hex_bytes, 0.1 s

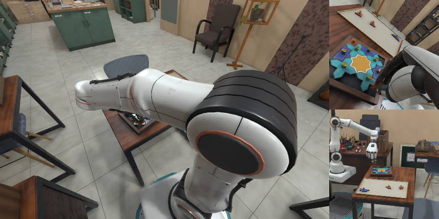R -135 519 425, 3 100 3, 77 -4 64, 3, tips 21 53 177, 33 77 178, 9 78 178, -14 57 89, -31 57 80. Base. Camera 612, 0 73 69, 100 0 0

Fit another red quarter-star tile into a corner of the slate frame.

7FE7EE84B7F78057F5FFF800800800800800800800800800800800800800800800800800800
